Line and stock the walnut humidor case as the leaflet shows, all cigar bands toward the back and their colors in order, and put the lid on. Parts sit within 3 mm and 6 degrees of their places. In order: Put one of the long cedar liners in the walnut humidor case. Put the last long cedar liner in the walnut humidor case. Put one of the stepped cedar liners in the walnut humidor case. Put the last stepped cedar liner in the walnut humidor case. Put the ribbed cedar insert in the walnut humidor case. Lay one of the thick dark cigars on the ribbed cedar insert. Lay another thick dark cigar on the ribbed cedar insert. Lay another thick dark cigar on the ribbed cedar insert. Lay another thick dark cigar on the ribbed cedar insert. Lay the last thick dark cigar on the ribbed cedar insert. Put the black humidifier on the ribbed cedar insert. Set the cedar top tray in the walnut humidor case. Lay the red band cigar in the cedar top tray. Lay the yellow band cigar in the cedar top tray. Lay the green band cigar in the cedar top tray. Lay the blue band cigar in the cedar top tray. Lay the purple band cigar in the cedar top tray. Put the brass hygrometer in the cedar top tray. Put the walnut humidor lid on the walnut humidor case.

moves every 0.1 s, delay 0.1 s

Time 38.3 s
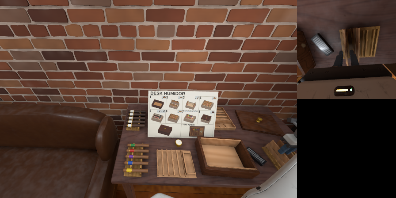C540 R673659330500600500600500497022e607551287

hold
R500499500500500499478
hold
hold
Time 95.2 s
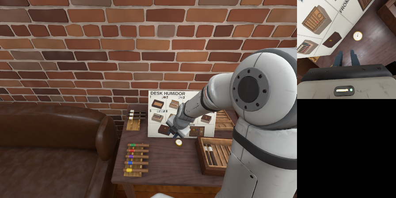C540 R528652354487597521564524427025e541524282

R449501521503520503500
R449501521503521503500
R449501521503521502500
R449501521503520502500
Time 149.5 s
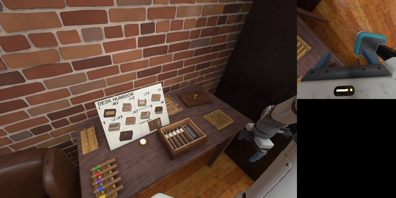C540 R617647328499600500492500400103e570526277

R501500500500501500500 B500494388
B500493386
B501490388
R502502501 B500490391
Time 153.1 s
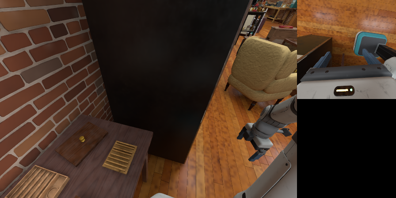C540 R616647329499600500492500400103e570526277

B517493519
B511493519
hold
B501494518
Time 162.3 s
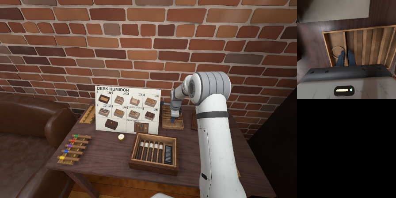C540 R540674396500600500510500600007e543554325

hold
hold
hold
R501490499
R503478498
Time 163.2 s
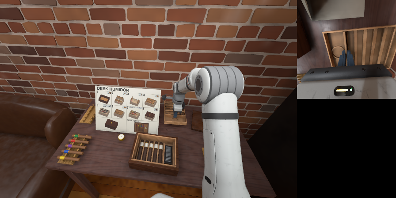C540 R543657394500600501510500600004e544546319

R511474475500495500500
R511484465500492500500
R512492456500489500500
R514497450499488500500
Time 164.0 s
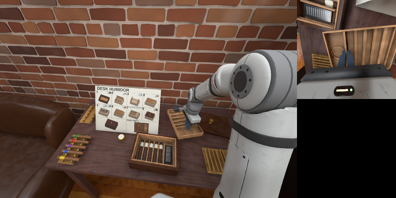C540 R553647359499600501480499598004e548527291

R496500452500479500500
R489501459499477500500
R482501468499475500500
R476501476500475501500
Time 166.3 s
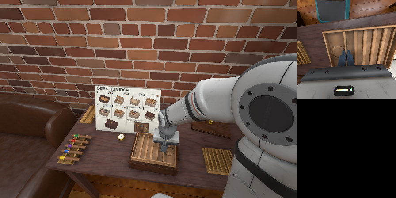C540 R517650330499600500401499516004e536521272

R502508510
R501509505
R500510502
R500512500
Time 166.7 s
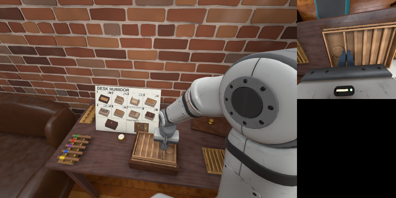C540 R518653334499600500401499516004e536522277

R500514500
R500515499
R500512500
R500508500
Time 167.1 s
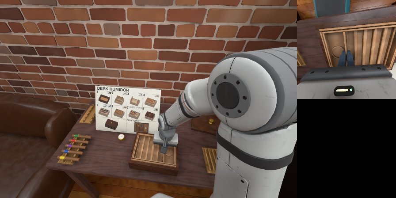C540 R518660333499600500401499516004e534524282

R500504500
hold
hold
R500500500500500500510
hold
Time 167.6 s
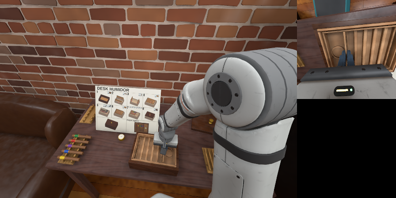C540 R518661334499600500401499516004e533525284

hold
hold
hold
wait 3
R500488500
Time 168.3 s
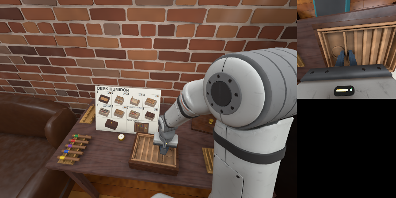C540 R518662334499600500401499516014e533525284

R499477500
R495475500500502500500
R487481501500505500508
R474489504500509500500
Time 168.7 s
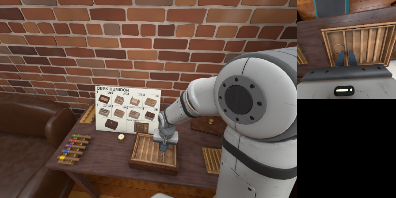C540 R517654334499600500402499517014e535523278

R463496505501512501500
R454500507501516501500
R448501508501518501500
R446501508501518502500
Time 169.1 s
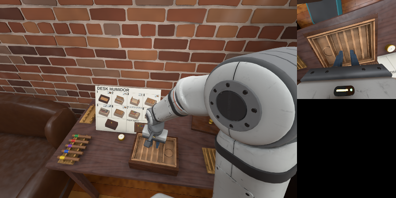C540 R502651336499600502406498535022e530523278

R446501508502519502500
R446501509502519502500
R445501509502519502500
R445501508502519501500
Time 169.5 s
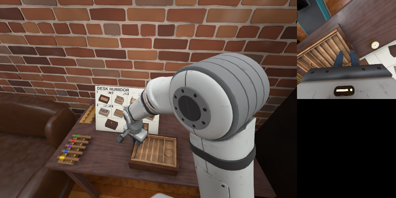C540 R479652339498600504420496559022e519527284

R446501508501518501500
R446501508501518502500
R446501509502519502500
R446500508502519502500
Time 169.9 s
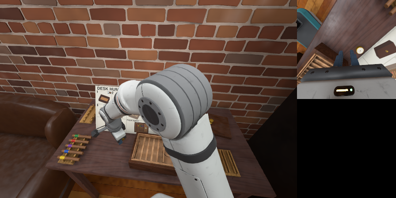C540 R455652343498600507439494579022e506534288

R446501508502519502500
R446501509502518502500
R446501508502518501500
R446501508502519501500
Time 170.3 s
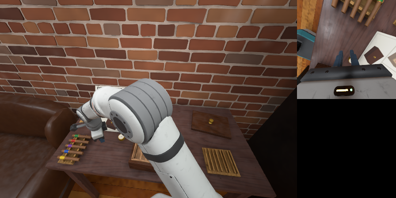C540 R431652346499600510464490593022e493543292

R446501508502519502500
R447501508502518502500
R448501508502518502500
R455504507501516502500
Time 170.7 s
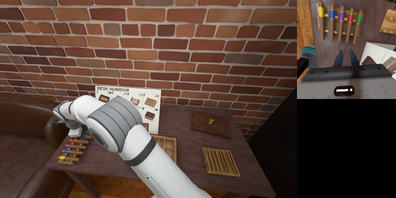C540 R408653350501599512491488599022e478558295

R465507507501512501500
R477512506501508501500
R487516504501504501500
R495513503
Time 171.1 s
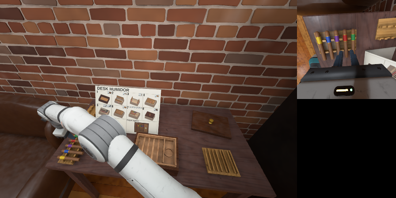C540 R392656353502599513511487599022e468575298

R499508502
R500504501
hold
hold
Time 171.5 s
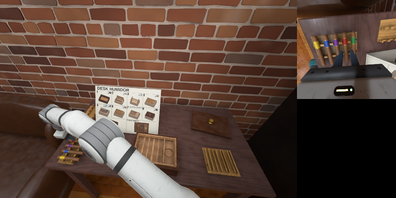C540 R391660353502599514512486598022e466578298

R500499500500501500500
hold
R500500500500500500500
hold
hold
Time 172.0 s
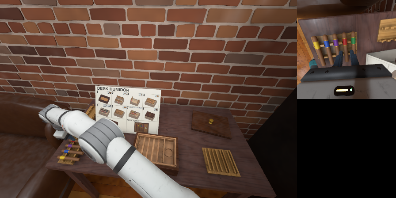C540 R391660353502599514512486598022e466578298

R502510499
R503520499
R502522501500499500500
R501518502
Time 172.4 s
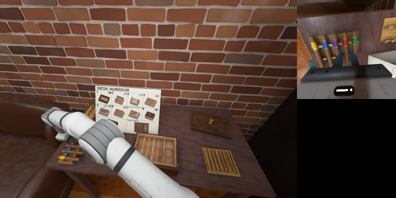C540 R391666353502599514512486598022e466579299

R501515502
R501511501
R500506501
hold
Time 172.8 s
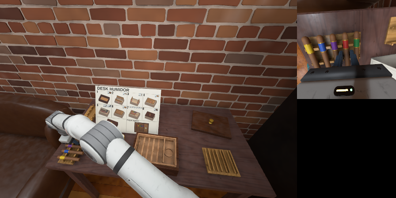C540 R392672354502599514511486598022e465582300

hold
R500499500500500500489
hold
hold
hold
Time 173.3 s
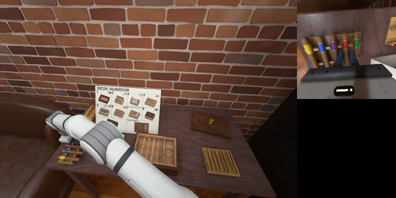C540 R392672354502599514512486598017e465582300

hold
R500500499500500500494
hold
R500500500
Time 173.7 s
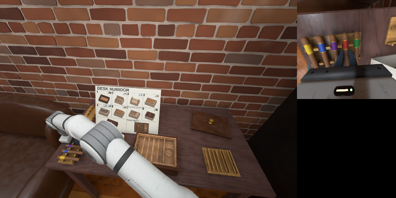C540 R391672354502599514512486598016e465582300

hold
R500498500
R500490499
R500480498
R500468498
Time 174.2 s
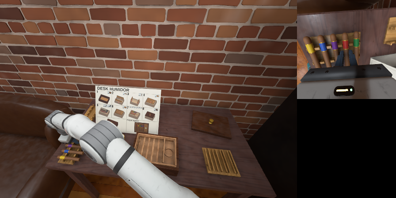C540 R391669354502599514512486598016e465581299

R501461499500501500500
R506462499500503500500
R513470499499506500500
R524480497499511501500
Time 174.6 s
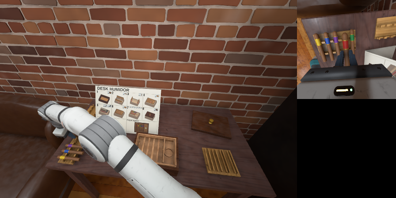C540 R393654353502599514515486598016e468574298

R534490495499516501500
R544496492499521501500
R550500492498524501500
R553501492498525502500
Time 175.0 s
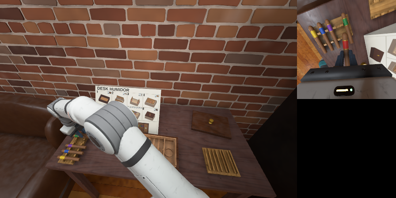C540 R409650351503599512540488591016e477559295

R553501492498525502500
R553501491498525501500
R553501491499525501500
R553501491499525501500
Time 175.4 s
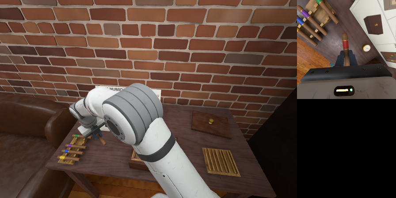C540 R432651347504600508572492569016e490546293

R553501492498525502500
R552501492498525502500
R552501492498525501500
R552501491498525501500
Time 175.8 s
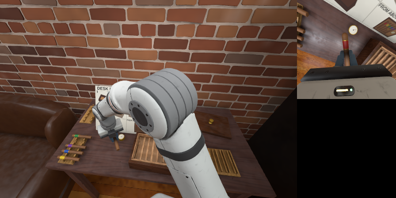C540 R455651344503600504592496538016e504536289

R552502492498525502500
R550502492499524502500
R546501493499522501500
R536500494499518500500
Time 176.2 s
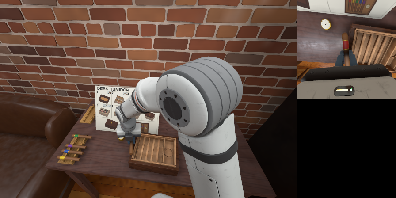C540 R477652340500600501600500502016e516529286

R526500496499513500500
R516501497499507500500
R509500499500504500500
hold
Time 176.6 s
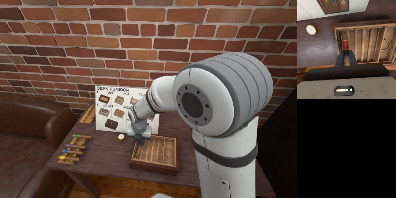C540 R487652339500600500599500485016e522527284

R501500500
hold
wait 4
R499507500
R498515499
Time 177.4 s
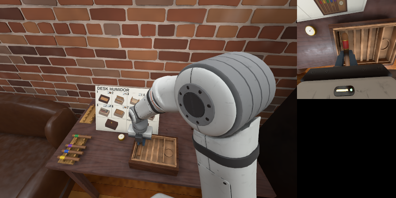C540 R488652339500600500599500484016e522527284

R497517499
R497513500
R499510500
R500508501
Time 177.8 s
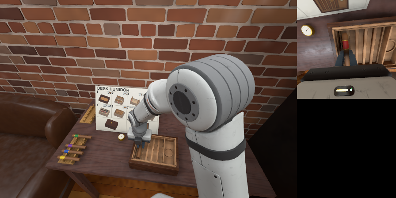C540 R487659338500600500599500484016e520529288

R500505500
hold
hold
hold
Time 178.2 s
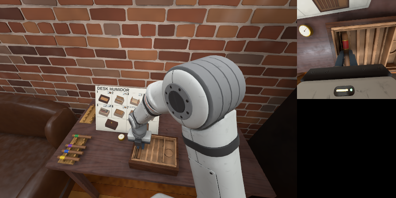C540 R487661338500600500599500484016e519530289

R500499500500499500510
R500499500500499500503
hold
hold
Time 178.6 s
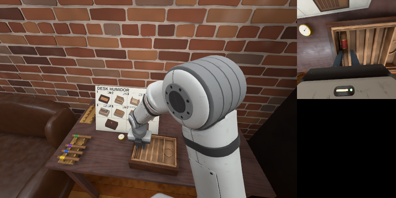C540 R487661338500600500599500485025e519530289

hold
hold
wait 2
R501499500
R502497500
